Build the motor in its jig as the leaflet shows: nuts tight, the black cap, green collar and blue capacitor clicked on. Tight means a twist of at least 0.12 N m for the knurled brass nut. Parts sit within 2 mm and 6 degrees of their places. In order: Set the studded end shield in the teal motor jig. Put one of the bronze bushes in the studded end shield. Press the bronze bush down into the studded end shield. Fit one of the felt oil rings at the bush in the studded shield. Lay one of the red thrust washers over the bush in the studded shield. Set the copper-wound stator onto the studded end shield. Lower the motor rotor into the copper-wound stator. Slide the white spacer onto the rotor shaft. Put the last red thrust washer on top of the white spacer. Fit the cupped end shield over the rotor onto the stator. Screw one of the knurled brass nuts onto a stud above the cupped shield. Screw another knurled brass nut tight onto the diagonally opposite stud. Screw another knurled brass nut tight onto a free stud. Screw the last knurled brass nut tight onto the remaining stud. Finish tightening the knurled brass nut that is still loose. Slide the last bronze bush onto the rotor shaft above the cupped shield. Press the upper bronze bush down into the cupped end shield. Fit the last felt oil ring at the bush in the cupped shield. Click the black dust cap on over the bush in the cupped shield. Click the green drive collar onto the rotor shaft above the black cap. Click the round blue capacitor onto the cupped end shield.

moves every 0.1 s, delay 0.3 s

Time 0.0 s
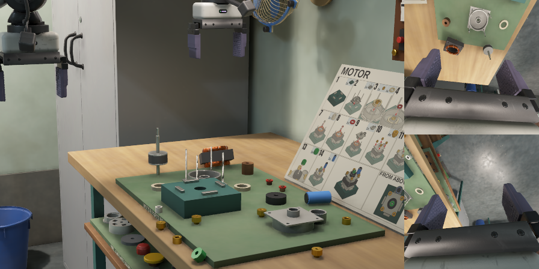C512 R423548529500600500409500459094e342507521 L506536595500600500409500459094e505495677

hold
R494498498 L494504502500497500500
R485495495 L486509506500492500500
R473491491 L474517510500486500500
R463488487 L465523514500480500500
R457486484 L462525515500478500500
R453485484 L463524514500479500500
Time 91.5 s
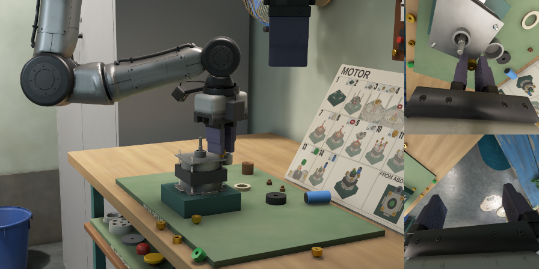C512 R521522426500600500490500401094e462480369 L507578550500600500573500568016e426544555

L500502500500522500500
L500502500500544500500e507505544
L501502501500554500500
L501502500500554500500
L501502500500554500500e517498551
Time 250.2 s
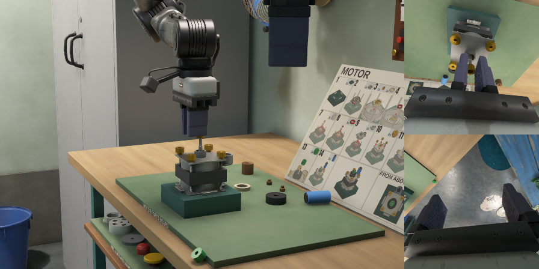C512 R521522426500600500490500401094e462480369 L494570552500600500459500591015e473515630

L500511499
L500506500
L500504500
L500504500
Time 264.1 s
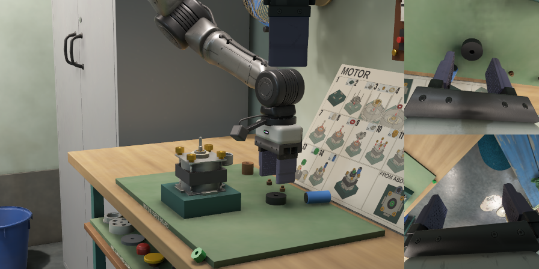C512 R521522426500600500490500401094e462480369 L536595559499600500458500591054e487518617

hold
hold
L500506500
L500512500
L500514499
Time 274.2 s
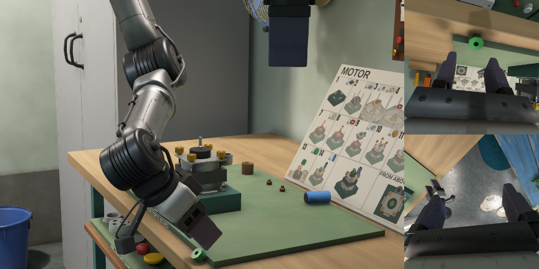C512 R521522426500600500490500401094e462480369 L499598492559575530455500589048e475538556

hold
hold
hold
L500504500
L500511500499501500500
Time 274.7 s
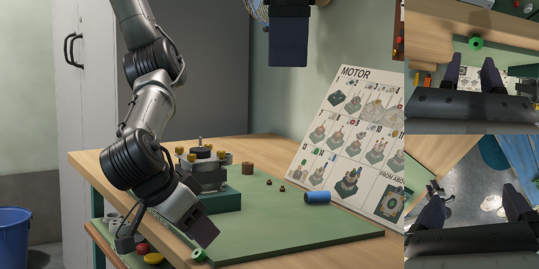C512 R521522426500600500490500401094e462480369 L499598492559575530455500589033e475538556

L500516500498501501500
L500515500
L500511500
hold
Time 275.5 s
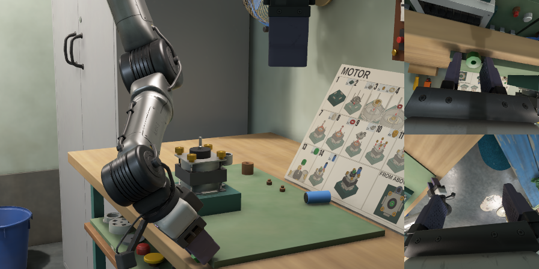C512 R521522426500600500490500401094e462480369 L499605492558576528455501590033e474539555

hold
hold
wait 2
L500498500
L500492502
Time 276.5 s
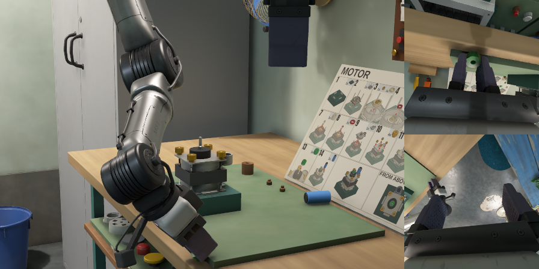C512 R521522426500600500490500401094e462480369 L499604493558576528455501590019e474539556

L501473541497522514500
L500473543498524516500
L501473544499524516500
L501473545501524516500
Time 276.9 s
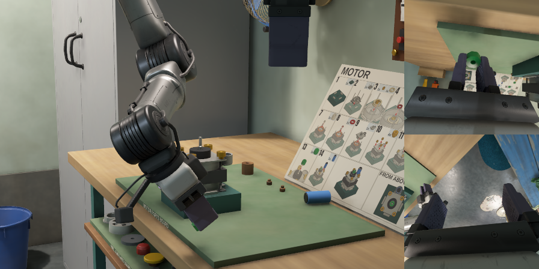C512 R521522426500600500490500401094e462480369 L500593502553583515472501596019e481536574

L500473546502524516500
L500473546503524516500
L500473546504523515500
L500475544505522514500
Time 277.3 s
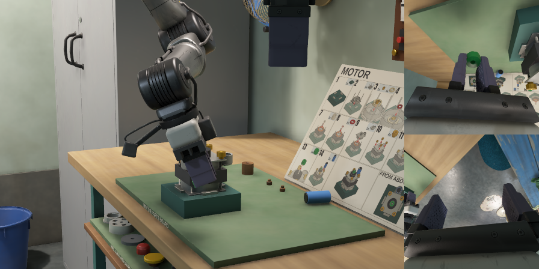C512 R521522426500600500490500401094e462480369 L500580522533594497511499599019e493520607

L500477541506521513500
L500484536506518511500
L500494529505514509500
L500504518504508505500
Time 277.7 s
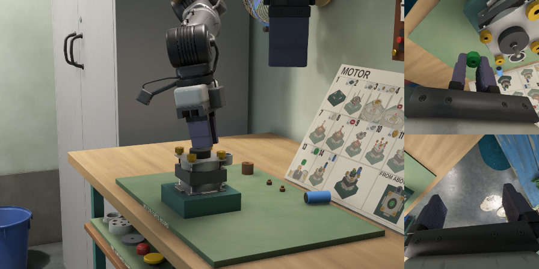C512 R521522426500600500490500401094e462480369 L500570539514599495539499592019e496507621

L501510508502503502500
L500509501
L500504500
hold
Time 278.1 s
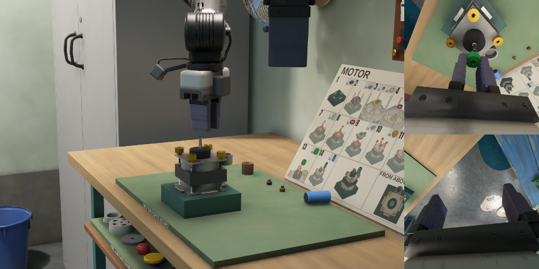C512 R521522426500600500490500401094e462480369 L500567551501600501557499582019e497497629

hold
L500502500
L500504500
L500505500
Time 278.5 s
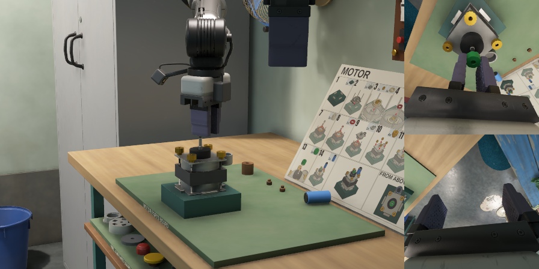C512 R521522426500600500490500401094e462480369 L500569552500600501557499582019e497498629

L500505499
L500505499
L500506500
L500506501
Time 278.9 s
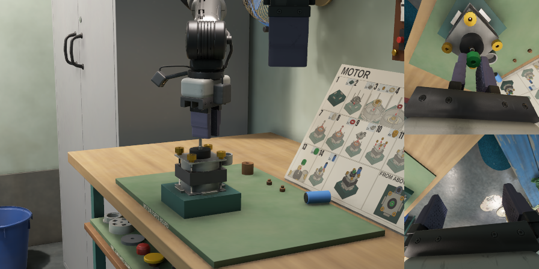C512 R521522426500600500490500401094e462480369 L500571552500600501557499582019e497498628

L500507500
L500507500
L500505500
hold
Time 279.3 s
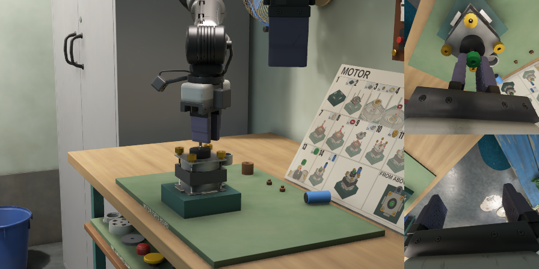C512 R521522426500600500490500401094e462480369 L500573552500600501557499582019e496499628

hold
L500504500
L500505501
L500507501
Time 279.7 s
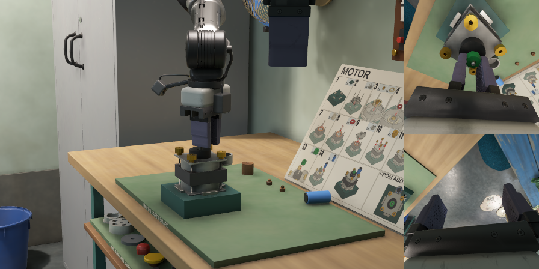C512 R521522426500600500490500401094e462480369 L500575552500600501557499582019e496500627

L500508501
hold
hold
L500502501
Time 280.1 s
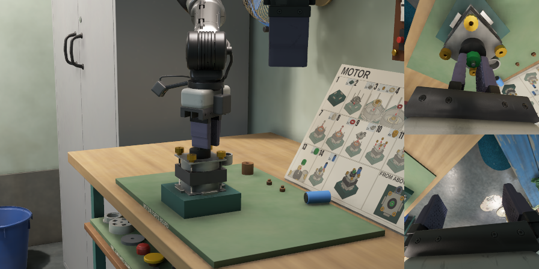C512 R521522426500600500490500401094e462480369 L500575551499600501558499582019e496500627

L500498501
hold
hold
hold
L500498500
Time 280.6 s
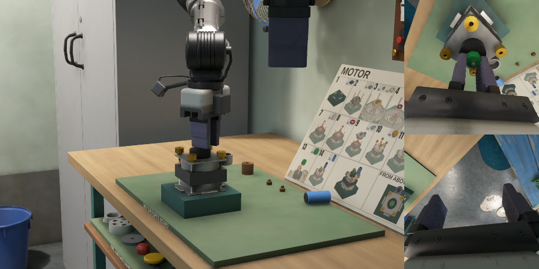C512 R521522426500600500490500401094e462480369 L500575552500600501557499582019e496500627

L500498500500500500518
hold
hold
hold
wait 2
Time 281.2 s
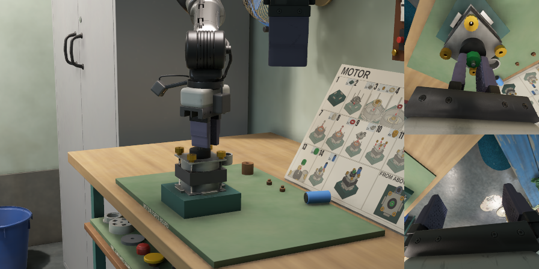C512 R521522426500600500490500401094e462480369 L500575552500600501557499582021e496500628

L500498500
L501490500
L504483501501498500500
L512486502501485501500
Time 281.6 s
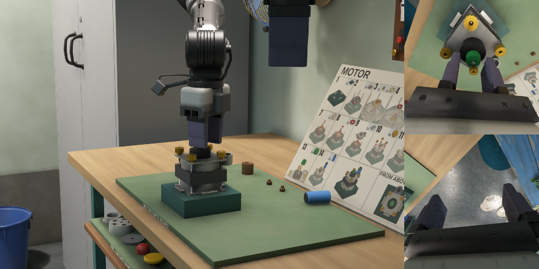C512 R521522426500600500490500401094e462480369 L500574552500600501557499582037e496500628

L520493502500470501500
L523501502500459501500
L523507502500453501500
L522510502500451502500
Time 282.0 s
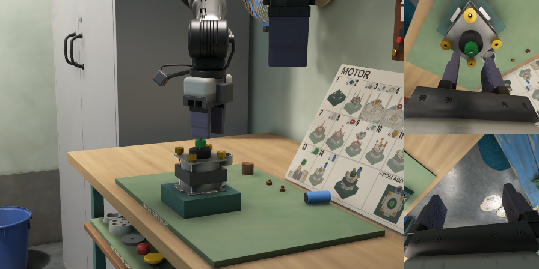C512 R521522426500600500490500401094e462480369 L502569552500600502550499586037e497498629

L523510502500451502500
L523509502499451501500
L523509502499451501500
L523510502499451501500
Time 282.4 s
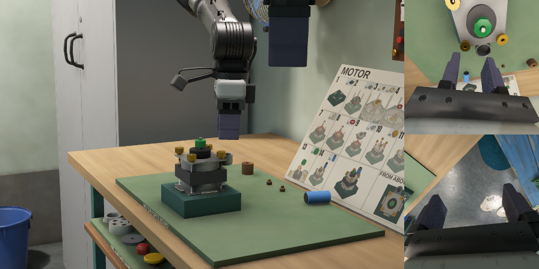C512 R521522426500600500490500401094e462480369 L512571553497600500487499599037e494501628

L524510501499451500500
L523509501499451500500
L523509502499451500500
L524510502498451500500
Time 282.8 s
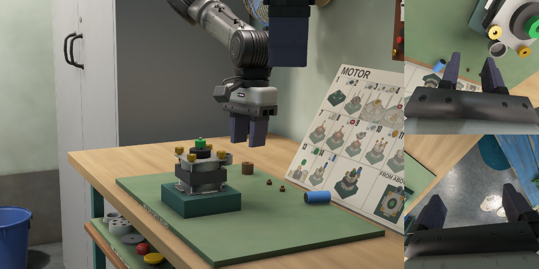C512 R521522426500600500490500401094e462480369 L523576554496600496419499559037e491507626

L524510502498451500500
L524509502499451499500
L524509502499451499500e497512488
L524510502499451499500
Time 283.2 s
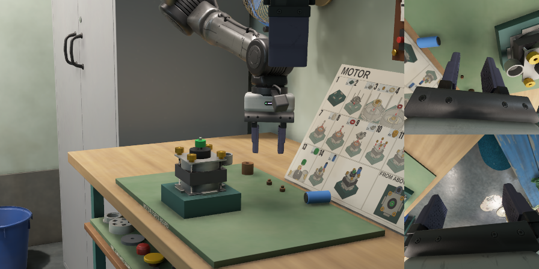C512 R521522426500600500490500401094e462480369 L532579554499600492400499500037e489511624

L524511503499451498500
L521513502499451498500
L518516503499451498500
L515519503500451498500
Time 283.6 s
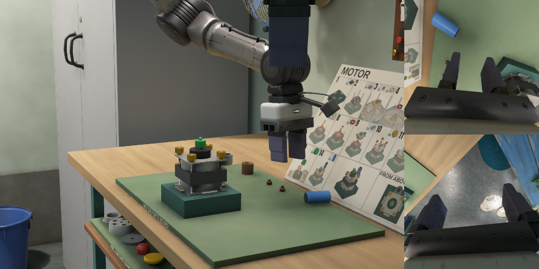C512 R521522426500600500490500401094e462480369 L543584555507600493431500428037e487518616

L512521502500453498500
L507521501500467499500
L503518500500483499500
L501510501
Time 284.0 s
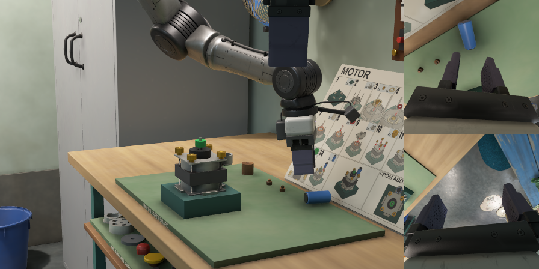C512 R521522426500600500490500401094e462480369 L551591557512599499495500400037e484526607

L500503500500499500500
hold
hold
L501508500
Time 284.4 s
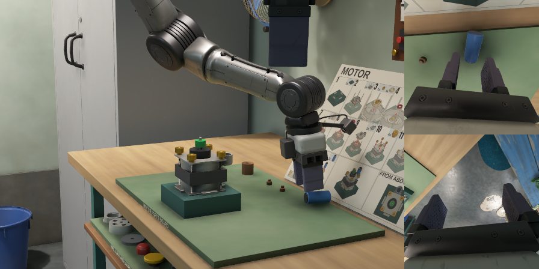C512 R521522426500600500490500401094e462480369 L552597557513599502519500402037e483528603

L502515501
L502516500
L501512500
L501507500
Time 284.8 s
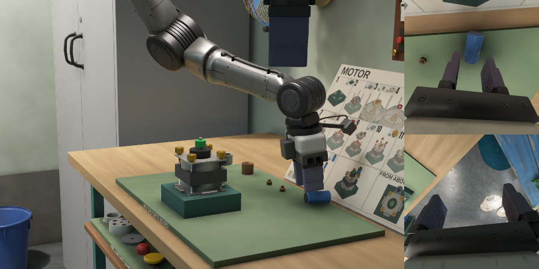C512 R521522426500600500490500401094e462480369 L552600557513599502518500402037e484529601

hold
hold
hold
L500500500500499500478
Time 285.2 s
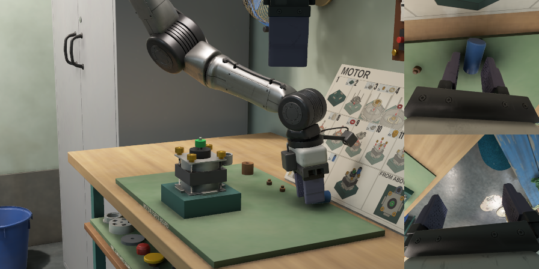C512 R521522426500600500490500401094e462480369 L553604557513599502518500402037e484529599

hold
hold
hold
hold
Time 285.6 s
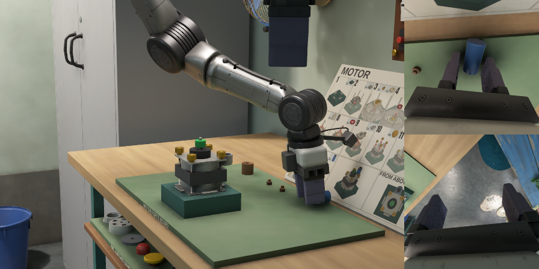C512 R521522426500600500490500401094e462480369 L553604557513599502519500402032e484529599

hold
L499499500
L499492500500500500490e502497507
L498483501500499501500
L496477501499495508500
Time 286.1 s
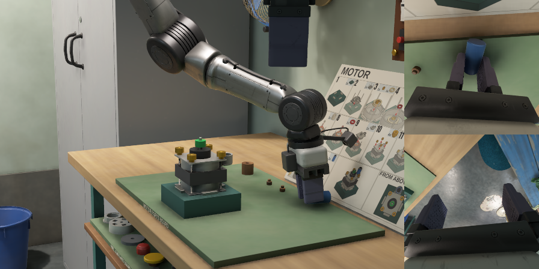C512 R521522426500600500490500401094e462480369 L553604557513599502519500402023e484529599

L491475500496490515500
L488475499494487519500
L485475501493487520500
L482477501492487520500
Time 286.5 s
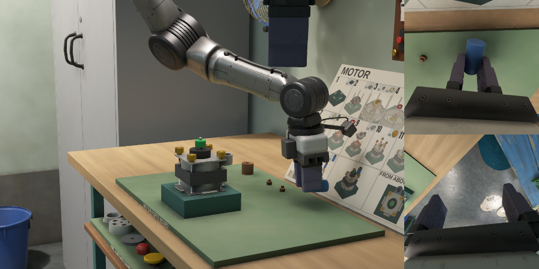C512 R521522426500600500490500401094e462480369 L550595557502600500526500404023e485527603

L480479501491486520500
L478482500490486520500
L477482500489486519500
L476484500488486518500
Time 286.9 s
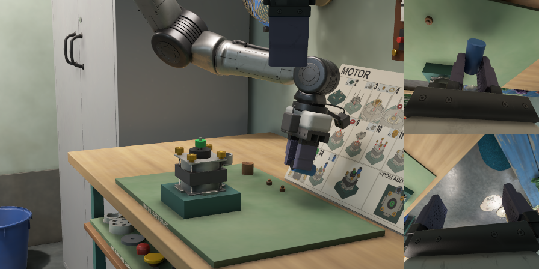C512 R521522426500600500490500401094e462480369 L544586557478597489543499409023e486527604

L475484501487486518500
L475485500486487517500
L476484500486487516500e481501514
L476484500485486515500e481498518
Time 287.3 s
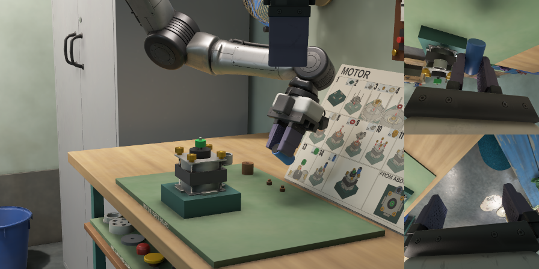C512 R521522426500600500490500401094e462480369 L535579557458584467561499421023e482528606

L477483501484486514500e477501516
L477483500483486514500
L478484499482486513500
L478485500482486512500
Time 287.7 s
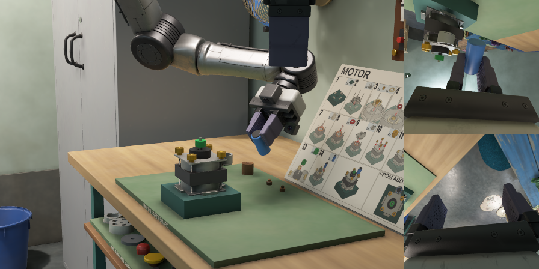C512 R521522426500600500490500401094e462480369 L523571557450561438577499436023e471529613

L478488501481487511500
L480497501481487510500
L484507500482487508500
L490513500488491505500
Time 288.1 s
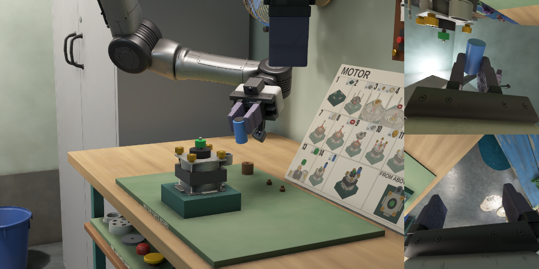C512 R521522426500600500490500401094e462480369 L514565558456532416589500454023e456532615

L496514500495497502500
L500508500
hold
hold
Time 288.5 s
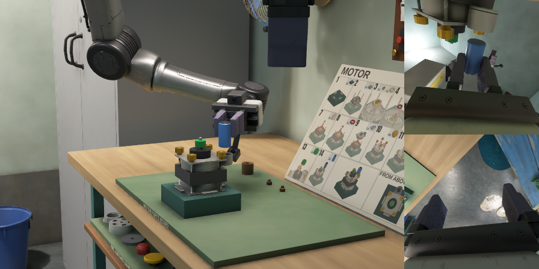C512 R521522426500600500490500401094e462480369 L509568558466513407594500466023e449535613

hold
L500503500
L500505501
L500506500
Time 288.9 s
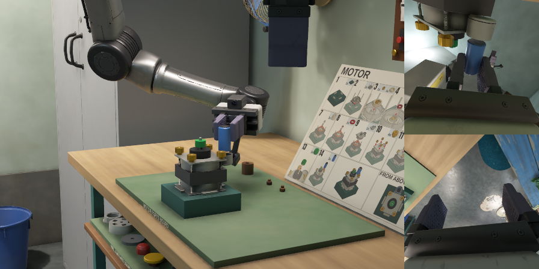C512 R521522426500600500490500401094e462480369 L509569558466513407594500465023e449535612

L500505500
L500505500
L500505500
L500505500
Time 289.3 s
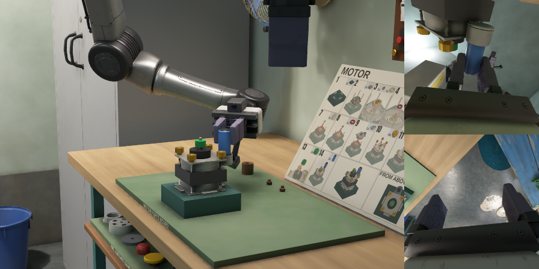C512 R521522426500600500490500401094e462480369 L509572558465513407594500465023e450535611

L500506500
hold
L500503500
hold
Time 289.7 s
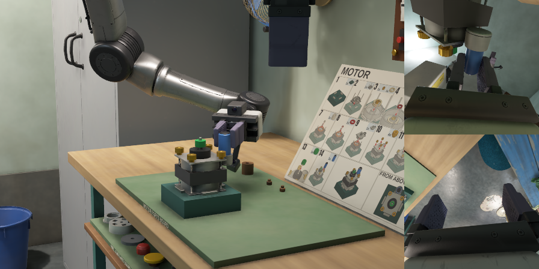C512 R521522426500600500490500401094e462480369 L509573558465513407594500465023e450535611

hold
L500503500
L500505500
L500506500
L500507500
L500508500
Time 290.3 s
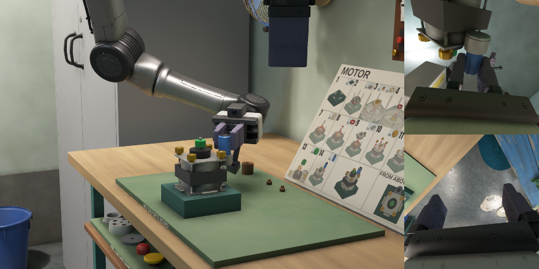C512 R521522426500600500490500401094e462480369 L509574558465513407594500465023e451536610

L500509500
hold
hold
hold
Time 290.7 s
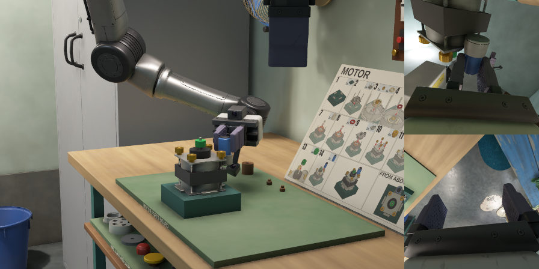C512 R521522426500600500490500401094e462480369 L509575558465512407594500465023e451536609

L499503500
L499500500
hold
hold
L500500500500500500510
